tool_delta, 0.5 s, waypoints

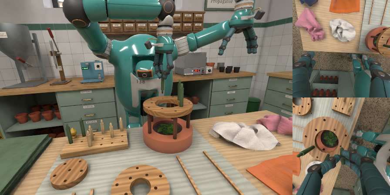R 68 86 579, -3 100 5, -51 -6 86, 3, tips 0 -10 146, 12 9 147, -12 11 147. L 381 3 611, 0 100 0, -98 0 -19, 126, tips 0 75 145, 12 -74 147, -12 -74 147. Base. Camera 1160, -1 30 95, 100 4 0

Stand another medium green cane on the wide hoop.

R501500503500500500497t500504498i500498500m500496498 L500501499499500500500 B500500500
